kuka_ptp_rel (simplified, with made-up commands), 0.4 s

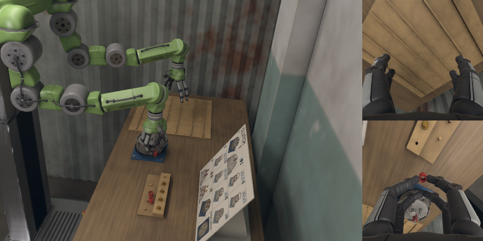R joints -7 0 75 30 132 132 -74, 556 -142 103, 0 0 -100, -85 -53 0, 11, tips 18 -13 147, 18 14 147, -18 7 144, -18 -6 144. L joints 16 19 60 26 48 -132 -13, 593 342 121, 0 0 -100, -71 71 0, 126, tips 18 76 146, 18 -76 146, -18 -71 147, -18 72 147. Torso joints 763. Base. Camera 716 -1354 975, -4 86 -51, 99 9 8

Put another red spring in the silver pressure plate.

R: PTP_REL {A1 -7.24, A2 5.09, A3 -5.44, A4 3.88, A5 -4.69, A6 6.40, A7 31.34}
R: GRIP(0.0)
